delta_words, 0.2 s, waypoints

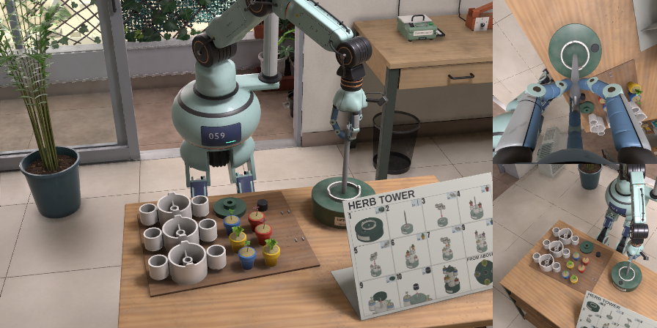R 272 866 1576, 0 100 0, -69 0 -72, 10, tips 0 -13 146, 12 7 146, -11 6 146. Base. Camera 1142, -1 52 85, 100 2 0

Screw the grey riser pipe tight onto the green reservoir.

R right 2 cw 49 close 10t500510495i485491491m515492491 B500500500
